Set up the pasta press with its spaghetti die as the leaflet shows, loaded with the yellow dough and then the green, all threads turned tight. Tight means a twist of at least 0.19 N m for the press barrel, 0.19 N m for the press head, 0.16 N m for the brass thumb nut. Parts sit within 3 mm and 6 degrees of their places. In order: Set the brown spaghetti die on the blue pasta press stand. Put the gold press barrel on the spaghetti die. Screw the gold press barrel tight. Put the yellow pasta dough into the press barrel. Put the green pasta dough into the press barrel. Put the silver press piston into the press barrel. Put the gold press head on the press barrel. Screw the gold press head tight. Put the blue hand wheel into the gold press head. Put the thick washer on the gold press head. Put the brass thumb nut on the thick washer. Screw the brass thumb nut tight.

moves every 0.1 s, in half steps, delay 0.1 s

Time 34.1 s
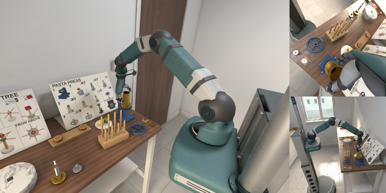C527 R476619487538580547450560438073t515502624i524590625m506590625e518521421

R498498500500508500500t500505500i500495500m500495500
R498500502500516500500t500505500m500495500
R498500502500526500500t499505500i500495500m501500500
R497500507500556500500t500503500i500499500m500498500
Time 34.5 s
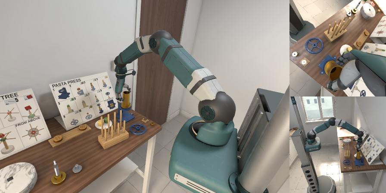C527 R476619487541580544446560441061t515508624i524584625m506585625e518522421

R496502509500588500500t501510500i500496500m500494499
R495502513500604500500t502517499i499492500m499490499
R497502515500608500500t502518498i499491499m500489498
R501502514502610502500t502519498i499491499m500488498
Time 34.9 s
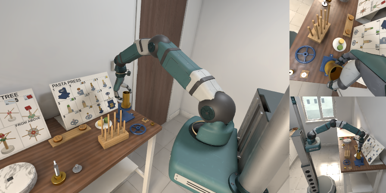C527 R476619487558580516423560478059t515510624i524583626m506585625e517527424

R503502514502610500500
R505500513500610500500
R507502513500610500500m499488498
R510500510500610500500
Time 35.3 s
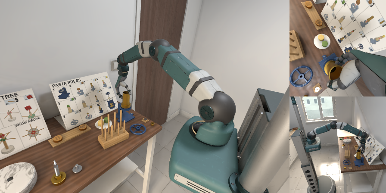C527 R476619488552580470431560540058t516510624i524583625m507585625e519530427

R512500508500610500500
R513502505500610500500
R513502503498608500500
R513500501498608498500
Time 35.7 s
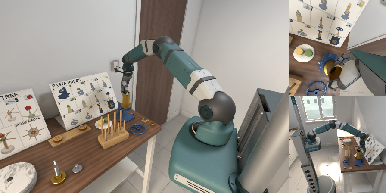C527 R476619488514580442480559578058t517510624i524582625m506584625e523526428

R514500499498606498500
R514502497498606500500
R511502494498604500500
R510500492498602500500
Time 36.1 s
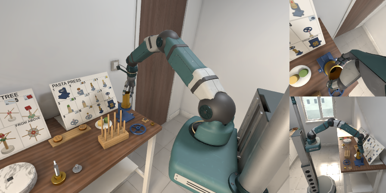C527 R477619488469580449540560569058t517510624i524582625m506584625e526520426

R508500492498602498500
R506500490498600498500t499520498
R504500489498598500500
R504500489500598500500
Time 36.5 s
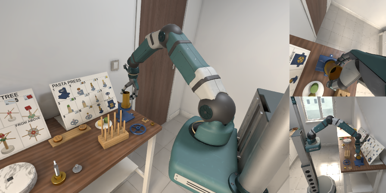C527 R477619488442580482576560524058t516509624i524582625m506584625e527514422

R500500490500598500500
R497500488500598500500
R498500490500590500500
R499500494500556500500
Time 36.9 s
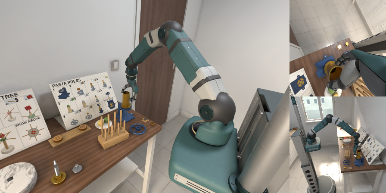C527 R477619487445580524573560468058t515509624i524581625m506584625e526512419

R500500498500522500500
Rt503520498
hold
Rt502515499i499495500m500492499
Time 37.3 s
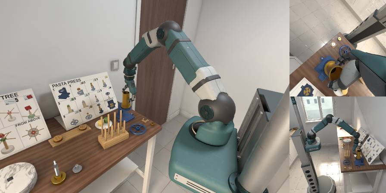C527 R477619487453580537563559450058t514510624i524581625m506584625e525512419

R502500500502496502500t500505500i500498500m500497500
R502500502502488502500t499499500i500501500m500501500
R503500505500456502500t499497500i500503500m500504500
R504500509500422500500t499496500i500505500m500506500
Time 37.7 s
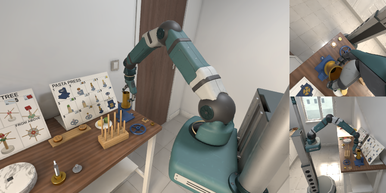C527 R477619487452580536564560452060t515508625i524582625m506584625e525512418

R504500509500404500500t500493500i500510500m500508500
R502500510500402502500t500494500i500507500m501505500
R500500510500400502500t500497500
R496500511500400502500t501500500
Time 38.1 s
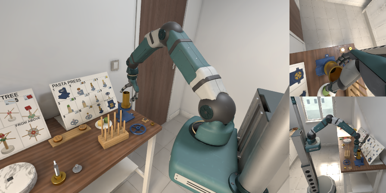C527 R478619487440580500580560499075t515501625i524591625m506592625e527513421

R494500511500400500500
R494500510500398500500t500501500
R493500508500396502500t500501500
R491500506500396502500
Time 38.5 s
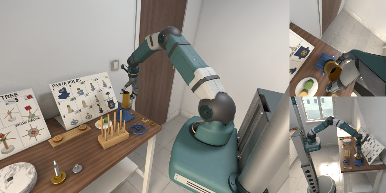C527 R477619488455580460560560553076t515501625i524592625m507592625e527518425

R489500505500394500500
R488500503500392500500
R488500501500392502500
R487500497500392502500
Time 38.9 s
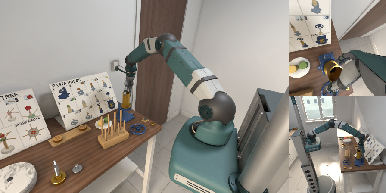C527 R477619488496580440506561579075t515502625i524592625m507592625e524525428

R489500494500390500500
R490500492500388500500
R492500492500388500500
R494500491500388500500
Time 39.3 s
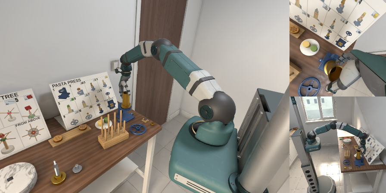C527 R476620488540580455447560559075t515502625i524592625m507592625e520530428

R495500489500388500500
R497500488500390500500
R499498488500390500500
R503500487500390500500
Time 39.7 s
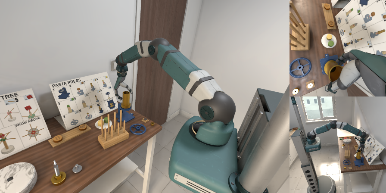C527 R476620487560580498420560502075t515502625i524592625m507592625e518529425

R506500489500392500500
R508500490500392500500
R508498492500394500500
R511498494500396498500
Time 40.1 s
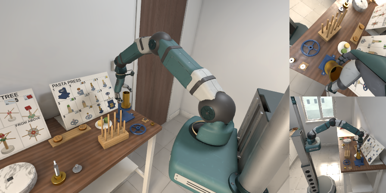C527 R476620487543580542442560445075t515502625i524592625m507592625e518522421

R511500495500396498500
R512500497500404500500
R506500499500440500500
hold
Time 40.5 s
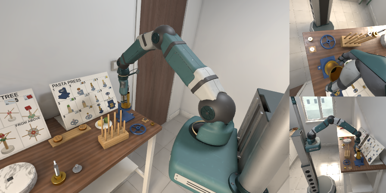C527 R477620486503580560495560420075t515502625i524592625m507592625e520515418

hold
hold
Rt500504500i500495500m500495500
hold
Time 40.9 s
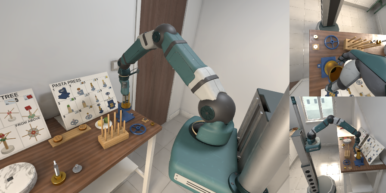C527 R477620486498580560503560420075t515502625i524592625m507592625e521515418

R500500500500504500500t500504500i500495500m500495500
R500500500500508500500t500504500i500495500m500495500
R498500500500514500500t500504500i500495500m500495500
R496500501500524500500t500504500i500495500m500495500
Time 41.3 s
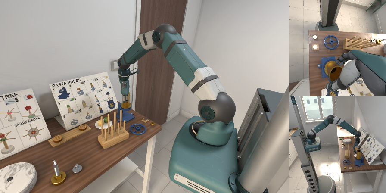C527 R477620486499580560501560420064t515506625i524585625m506586625e521515418

R492500502500556500500t500502500i500499500m500499500
R491500504500590500500t501509500i499496500m500496499
R489500506500608500500t501516499i499493500m500492499
R490500510500612500500t502518499i499491500m499491499
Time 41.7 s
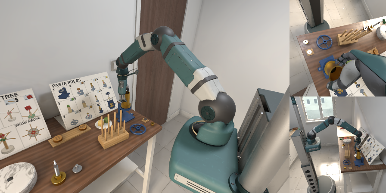C527 R476620486523580556470560426060t515508625i524583625m507584625e519518419

R492502512500614500500t502519498i499490499m499488498
R495502513502614500500
R497502515502616502500t501518498
R500502516502616502500
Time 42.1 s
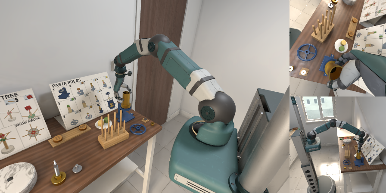C527 R476619487557580521426560471058t516510625i524582625m506585625e517526423

R503502516500618500500
R505502515500618500500
R509502514500618500500
R513502512500618500500
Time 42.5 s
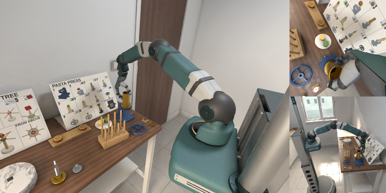C527 R476620488553580472430560538058t516509625i524581625m506584625e519530427

R514502509500618500500
R516502507498618500500
R515502505498616498500
R516500500498614498500
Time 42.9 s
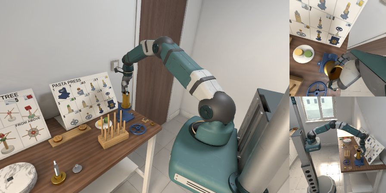C527 R476620488513580442482559578058t516509624i524581625m506583625e523527428

R516500497498614500500t499520498
R515500495498612500500
R513500493498612498500
R510502490498610498500
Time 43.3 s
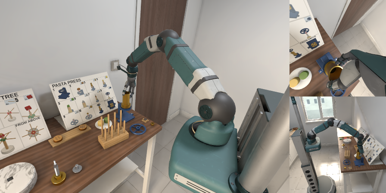C527 R477620488466580451545560566058t516509624i524581625m506583625e526519425

R508500488498608500500
R505500487498608500500
R503502487498606500500
R499502488498604500500
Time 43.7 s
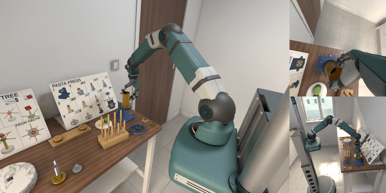C527 R477620488440580490578560514058t515509624i524581625m506583625e527514422

R497500488500604500500
R495500489500596500500
R496500493500562500500
hold
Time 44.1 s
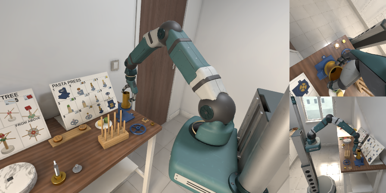C527 R478620487450580532567560457058t514509624i524580625m506583625e525512419

hold
hold
R500500500502498502500t501510500i499496500m500495500
R500500502502490502500t499500500i500499500m501500500
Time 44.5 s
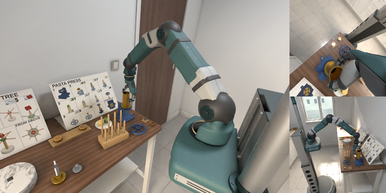C527 R477620487453580537563559450058t514509624i524581625m506583625e525512419

R503500505502456502500t500498500i500502500m500502500
R504502509500422502500t499496500i500504500m500505500
R502500510500404500500t500493500i500511500m500509500
R500500510500402500500t500493500i500511500m500507500
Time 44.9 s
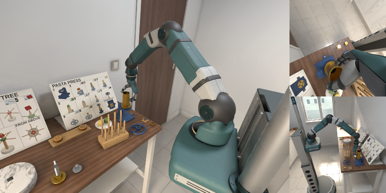C527 R478620487442580516577560478065t515505625i524584625m506587625e526512420

R500500510500402502500t500497500i500506500
R498500511500400502500t500501500
R496500511500398500500i500499500
R494500510500398500500
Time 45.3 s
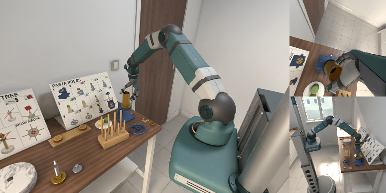C527 R477620488446580474572560534076t515501625i524593625m506592625e527515423

R492500508500396500500
R489500506500394502500
R489500505500394502500
R488500503500394500500
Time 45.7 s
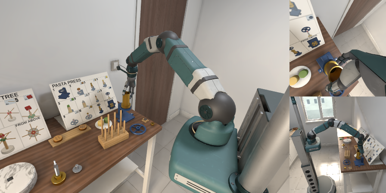C527 R477620488479580443528560574075t515502625i524592625m506592625e526522427

R488500501500392500500
R489500498500390502500
R489500494500390500500
R490500492500390500500
